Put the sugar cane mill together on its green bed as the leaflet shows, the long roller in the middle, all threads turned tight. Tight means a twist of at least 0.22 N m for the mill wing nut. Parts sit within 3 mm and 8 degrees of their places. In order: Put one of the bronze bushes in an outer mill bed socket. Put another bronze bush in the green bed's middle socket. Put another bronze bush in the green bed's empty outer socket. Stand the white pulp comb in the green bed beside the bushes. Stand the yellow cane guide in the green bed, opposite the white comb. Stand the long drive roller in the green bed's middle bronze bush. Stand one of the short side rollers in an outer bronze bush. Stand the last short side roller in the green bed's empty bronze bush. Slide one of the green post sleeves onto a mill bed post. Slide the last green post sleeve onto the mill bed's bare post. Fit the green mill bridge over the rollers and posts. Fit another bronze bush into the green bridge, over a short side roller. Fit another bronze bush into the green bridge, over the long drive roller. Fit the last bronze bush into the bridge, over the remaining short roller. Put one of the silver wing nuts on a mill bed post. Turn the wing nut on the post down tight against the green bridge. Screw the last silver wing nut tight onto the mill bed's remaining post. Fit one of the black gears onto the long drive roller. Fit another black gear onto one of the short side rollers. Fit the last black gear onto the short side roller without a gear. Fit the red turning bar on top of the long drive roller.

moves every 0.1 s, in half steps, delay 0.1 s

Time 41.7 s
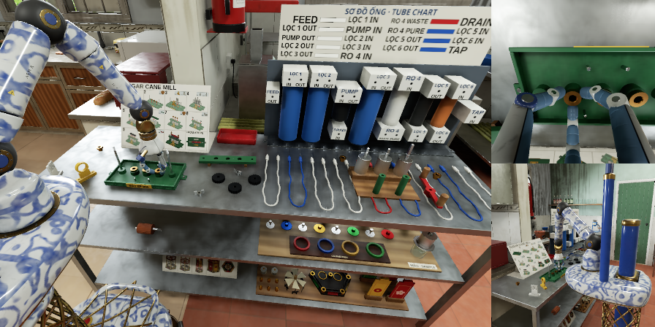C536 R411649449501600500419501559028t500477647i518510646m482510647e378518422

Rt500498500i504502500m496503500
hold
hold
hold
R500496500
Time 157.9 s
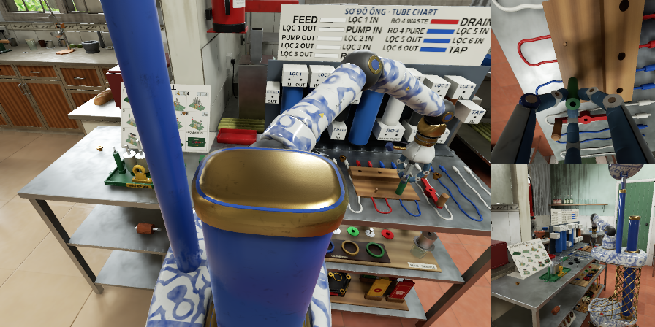C536 R640637424500600501572500569016t500483646i514508646m487507646e567541408

R500490500
hold
hold
hold
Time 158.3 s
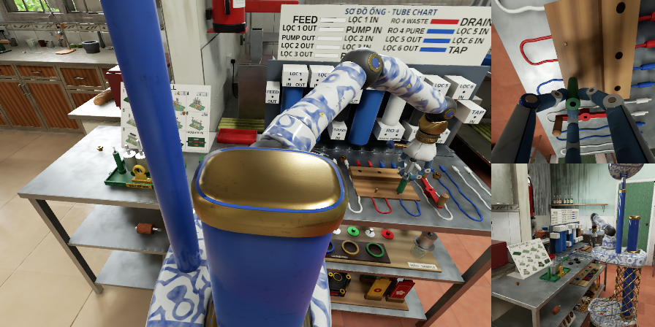C536 R640635424500600501572500569016t500483646i514508646m487507646e567540408

R499494499
R497488500
R497472500500498500500e492490503
R496454501500496500500
R483430503500490500500
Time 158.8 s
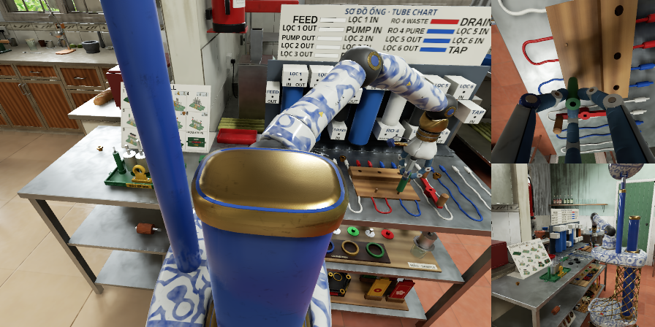C536 R639632424500600501572500570016t500483646i514508646m487507646e566539408

R466414503500486500500
R439410507500480500500
R414416510499476501500
R395430512499474501500
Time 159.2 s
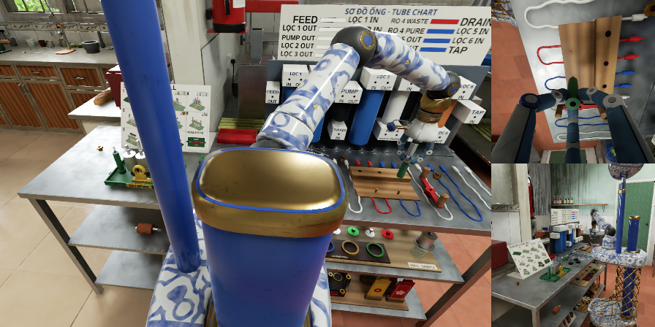C536 R632616425500600501564499577016t500483646i514508646m487507646e557526406

R386444513499472501500e407424483
R381458515499470501500
R378470518497468503500
R377478516497466503500
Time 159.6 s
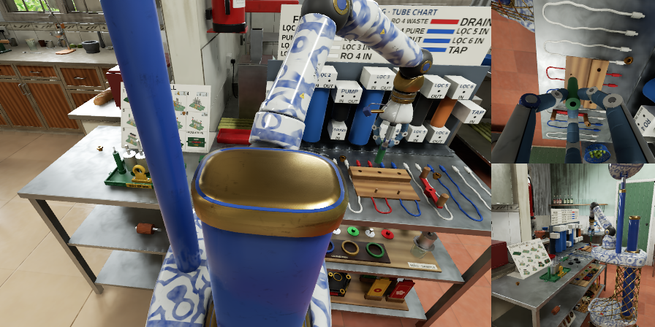C536 R608603428501600502547498588016t500483646i514508646m487507646e537508402

R378482515499464501500
R377486516499464501500
R377490516499464501500
R380494516499462501500
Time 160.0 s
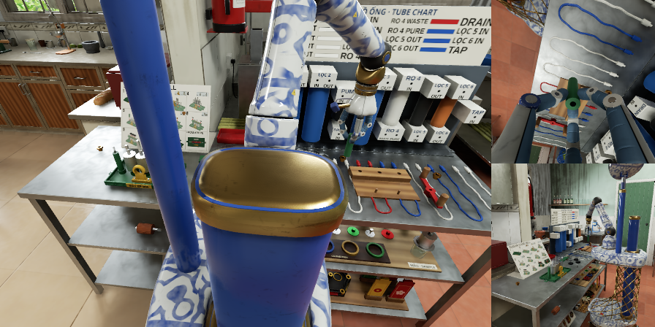C536 R581599431500600501522499598016t500483646i514508646m487507646e522497390

R381496515497462503500
R380498516497462503500
R380498516499462501500
R381498515500462503500
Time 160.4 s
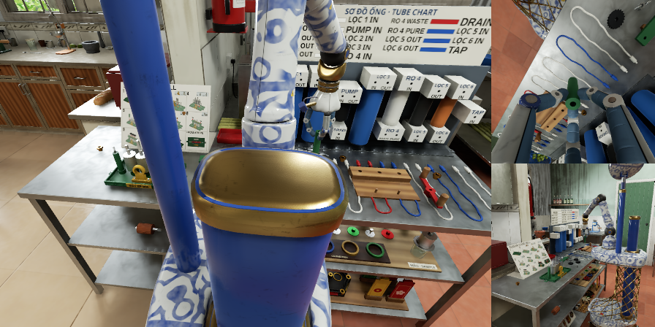C536 R555599434500600500494500600016t500483646i514508646m487507646e514492379

R380498516500462503500
R380498516499462501500
R380498516499462501500
R381498515500462503500
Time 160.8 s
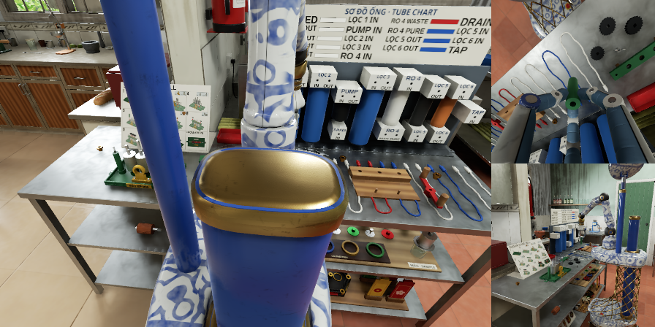C536 R529599437501600500465500594016t500483646i514508646m487507646e510490372

R381500515500462503500
R380500516500462503500m512491493
R377498516500464503500
R377498516500464503500
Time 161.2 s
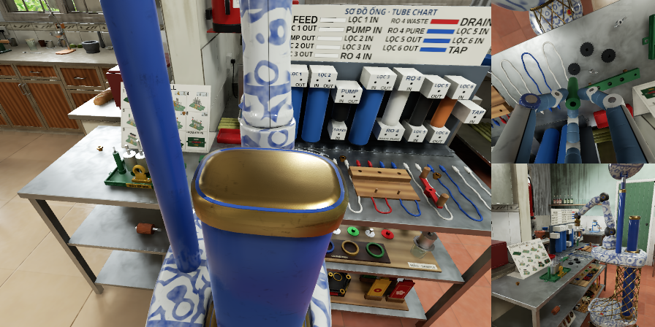C536 R503599440500600499440501580016t500483646i514508646m487507646e506491373

R378500515499464501500e458510523
R377500516500466503500e452514526
R374498516500468503500
R376498518501468501500
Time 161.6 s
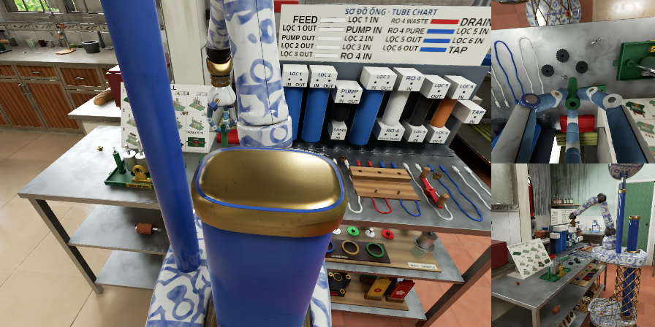C536 R476599443500600499421501562016t500483646i514508646m486507646e497493377

R373500518501470501500
R373500518500472503500
R377500516500474503500
R387502515500478503500
